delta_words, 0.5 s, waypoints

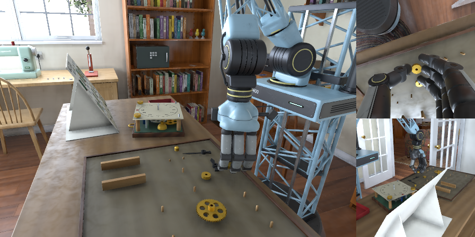R 154 342 533, 0 100 -4, -3 -4 -100, 21, tips 0 -21 176, 30 15 176, 0 24 178, -30 15 176. Base. Camera 396, 1 38 93, 100 -2 0

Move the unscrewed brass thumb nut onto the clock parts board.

R down 24 away 1 tipaway 0 close 1t500499500i500500500m500501500r500500500 B500500500
